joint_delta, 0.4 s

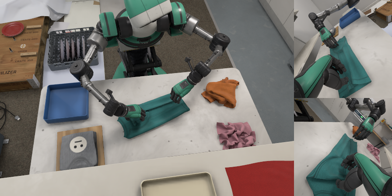R joints 100 41 -62 72 109 -91 -68, 628 -175 40, 0 0 -100, -16 99 0, 45, tips 15 17 124, 21 77 125, 4 77 125, -12 77 122, -28 79 109. L joints 102 44 -65 97 101 -75 -28, 580 80 70, 0 0 -100, -20 98 0, 16, tips 15 -31 124, 21 -62 126, 4 -62 126, -13 -62 122, -28 -64 110. Torso joints 60. Base. Camera 1168 -263 1093, -51 15 -85, 25 97 2

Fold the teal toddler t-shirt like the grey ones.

R513497506481502481495499t500500500i500500500m500500500r499500500l500500500 L500500500500500500500499t500500500i500500500m500500500r500500500l500500500 B500500500
